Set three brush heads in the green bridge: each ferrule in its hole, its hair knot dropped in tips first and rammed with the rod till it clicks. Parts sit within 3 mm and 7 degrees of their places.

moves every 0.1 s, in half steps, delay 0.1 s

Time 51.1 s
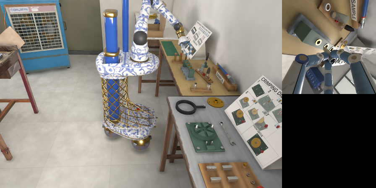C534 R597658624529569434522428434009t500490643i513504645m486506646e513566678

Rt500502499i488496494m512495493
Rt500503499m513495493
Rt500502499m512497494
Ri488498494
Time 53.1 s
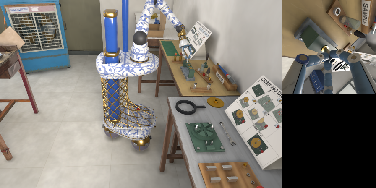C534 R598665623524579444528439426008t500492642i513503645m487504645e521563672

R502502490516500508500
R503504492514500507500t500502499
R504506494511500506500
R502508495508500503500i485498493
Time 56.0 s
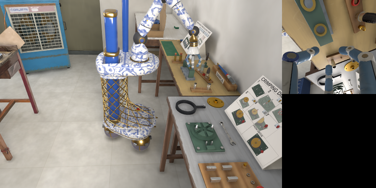C534 R601663578511598483570480431052t500466647i530517646m470517647e539550621

R504516390515472515500
R504516390514476514500
R504516405510482509500
R501516424506488504500
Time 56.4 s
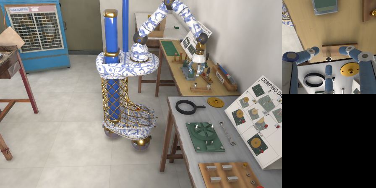C534 R602666556502600497584497446052t500466647i530517646m470517647e550559603

R500518459
R500520485
R499514498498500501500
hold
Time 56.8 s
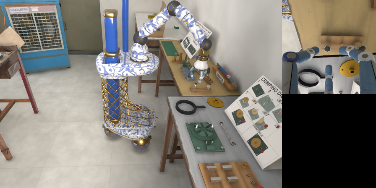C534 R602670545500600501587500450052t500466647i530517646m470517647e554565595

R500500500
hold
R500502500t500503500i498499500m502499500
R496516506t500509500i493496500m507496500
R493532509t500512500i490495500m510494500
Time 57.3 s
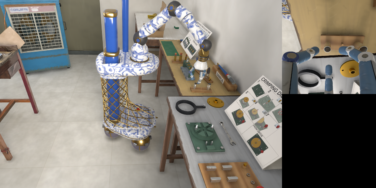C534 R602671545500600500587500450051t500467647i530517646m471517647e554565595

R495540509t500512500i490494500m511494500
R497540503t500512500i490494500m511494500
R498532501t500505500i491495500m505498500
R500520500t500504500i496498500m505497500
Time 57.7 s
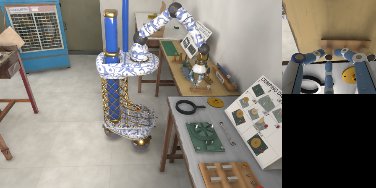C534 R601679547500600500587500450024t500482647i518510647m482510647e556568594

R500508500t500502499m502499499
Rt500507497i494497496m508496496
Rt500511494i487493492m513492492
Rt500509496i489494494m511493494
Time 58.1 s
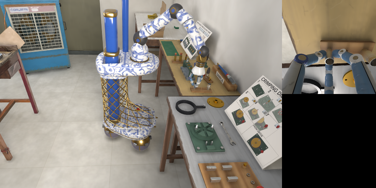C534 R601682547500600500587500450017t500485646i515508647m485509647e557569594

hold
Ri491494495
R500498500m511495494
R500490500
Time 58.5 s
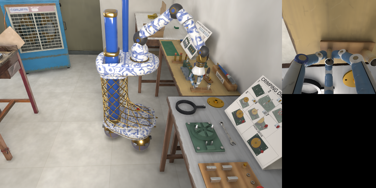C534 R601682547500600500587500450015t500486646i514508646m486508646e557569594

R500476500
R500458500499496498500
R499442503497494499500
R498440522495490498500
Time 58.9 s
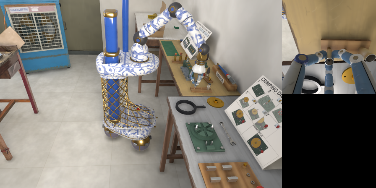C534 R601677547500600500587499451015t500486646i514508646m486508646e555566595

R498448548493484499500t500510495i489493494m512493494
R497458577488478498500i488493493m513493493
R497468597486472497500t500512494i486492492m515492492
R495476604485470495500
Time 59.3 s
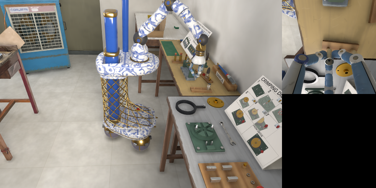C534 R601665556503600494592495462015t500486646i514508646m486508646e547557604

R496482606485468495500
R494484606486468497500
R495486608486468497500
R495488608486470497500
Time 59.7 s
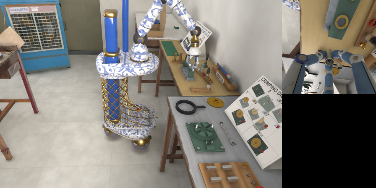C534 R600661579509598483598488486014t500486646i514508645m486508646e536549617

R495488608488474496500
R497490597490480498500
R496494580493486499500
R497502551
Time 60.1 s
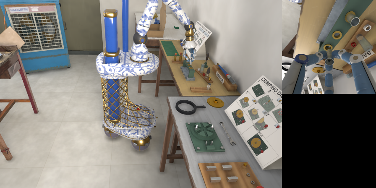C534 R599658602516596476599485507014t500486646i514508645m486508646e527546625

R499508524500498500500
R501508508
hold
hold
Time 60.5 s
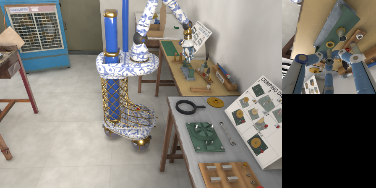C534 R599659609517595475598485511014t500486646i514508645m486508646e527546627

hold
R501510502501500502500
R502520504502500504500
R503522503
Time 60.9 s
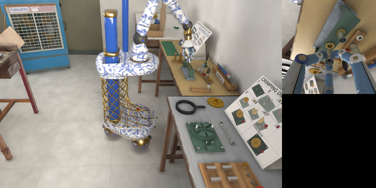C534 R599661609516595475598486511014t500486646i514508645m486508646e527546627

R501518502
R498512501
R500508500
R500504500m516493491
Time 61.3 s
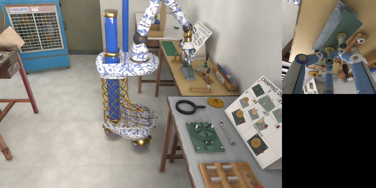C534 R599664610516596476599487511014t500486646i514508645m486508646e531547628

R499502503
R499502503503500501500
R500502500503500503500
R501502497509500507500
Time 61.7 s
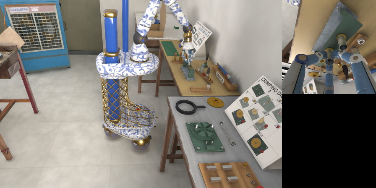C534 R599665610515596477599487510014t500486646i514508645m487509645e531548628

R504502494516500513500
R505502491519500514500
R505502491521500513500
R505504491518500512500
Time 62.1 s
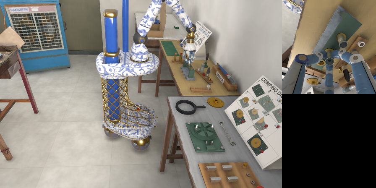C534 R599666609507599488599494509014t500486646i514508645m487509645e535549625

R505506491515500511500m515491492
R506508493514500507500
R504508494510500504500
R501508497
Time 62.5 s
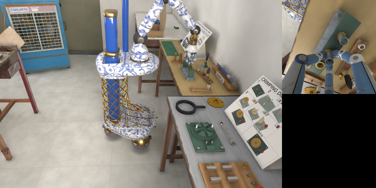C534 R600667608500600499600500509014t500486646i514508645m486508646e540551620

R500508500501500502500e509506507
hold
R500502500
hold
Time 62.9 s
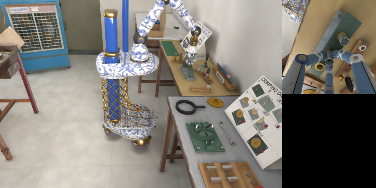C534 R600668608499600500600501509014t500486646i514508645m486508646e541552621

hold
R500500500t500506497i493496496m508496496
Rt500500501i499500500m501500500
R500498500t500499500i501500500m499500500
Rt500498500i501500500m499501500
R500498500t500498499i502501499m499501499
R500496500t500498500i502501500m498501500
R500488500t500491500i508505500m492504500
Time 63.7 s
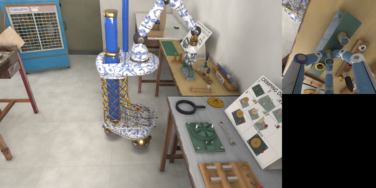C534 R600668608499600500600501509019t500483646i516509646m485509646e541552621

R501480497t500485500i512507501m488507501
R501470493500498500500t500483500i514508501m486508501
R506462484500496500500i509505500
R517474458500492500500i505503500
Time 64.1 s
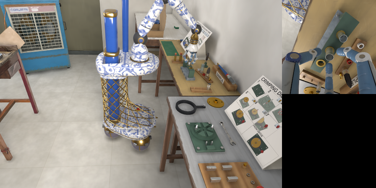C534 R601664607499600500600501509046t500469646i527515646m474515647e539551620

R530492431500488500500
R537504413500484500500
R540508403500480500500
R540512399499476498500
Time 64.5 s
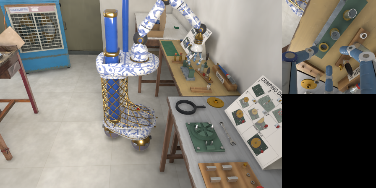C534 R606661594499600500598501518057t500464646i531518646m469518647e543553615

R542514398499476498500
R543516400499476498500
R542516402499476498500
R542516402499478498500
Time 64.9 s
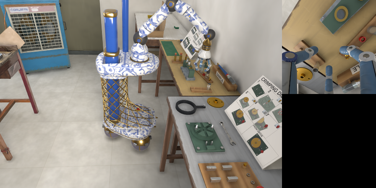C534 R616664572499600501593501536057t500464646i531518646m468518647e553562604

R540516403499480498500
R536518416499486498500
R528516436497492499500
R516518465
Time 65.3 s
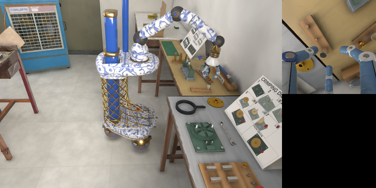C534 R624667551499600501587500549057t500464646i532518646m468518647e561574591

R505522487
R501514497499500498500
hold
R501500502
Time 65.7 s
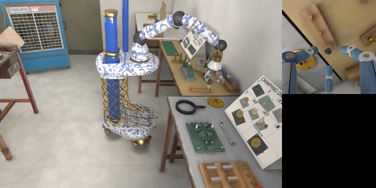C534 R626671546499600500586500550057t500464646i532518646m468518647e563579588

hold
hold
hold
R499516498t500505500i496498500m505497499
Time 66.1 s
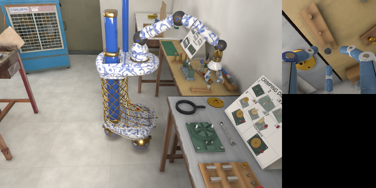C534 R626671546500600500586500550057t500464646i532518646m468518647e563579588

R496534495t500511500i491495500m510494499
R497540497t500511500i490494500m511494500
R499538498t500512500i490494500m510494500
R500530500t500511500i490494500m510494500
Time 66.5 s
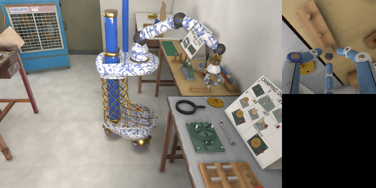C534 R626678546500600500586500550036t500474646i523513646m478513647e564581587

R500520500t500502499i497498499m503498499
R500510500t500506497i491495496m509495496
R500504500t500502499i498499499m502499499
Rt500507498i492496497m508495497
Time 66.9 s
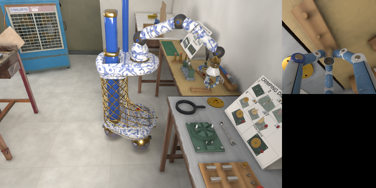C534 R626682546500600500586500550021t500481645i516509645m484509645e566583586

Rt500511496i487493494m513492494
Rt500512495i485491492m516491492
hold
R500498500
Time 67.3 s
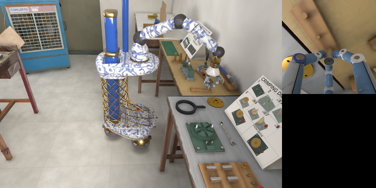C534 R626682546500600500586500550019t500483645i515509645m485508646e566583586

R500488500
R498476501
R497464508
R491456519
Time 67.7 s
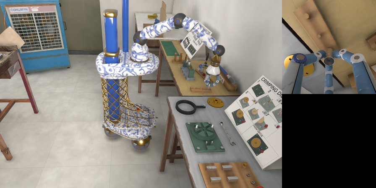C534 R626679546500600500587500550019t500483646i515509645m485508646e565582587

R477456544
R465460567500500500500
R459464578499504498500
R461470577497510497500
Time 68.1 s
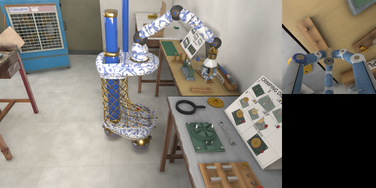C534 R620669557501600500587500550018t500483646i515509645m485508646e559571593

R468478563492518492500
R473484550491528489500
R476486542488532488500
R479488539488532488500
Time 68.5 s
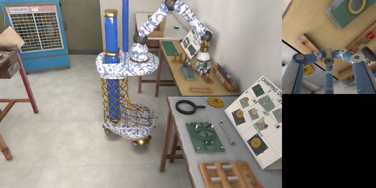C534 R613665570507599493594496535018t500483646i515509645m485508646e550559604

R480488541488532486500
R478486546488532488500
R469482561492522492500t500512495m516493492
R462478574494512496500
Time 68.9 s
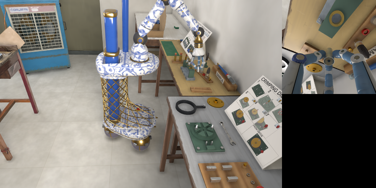C534 R609662579514597481598488513018t500483646i515509645m485508646e542552615

R460478575
R465482567
R477494544
R488504522
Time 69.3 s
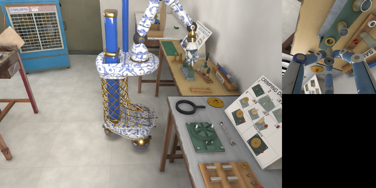C534 R601658594515596479599487511018t500483646i515509645m485509646e530547622

R497506508
R501502502
hold
hold
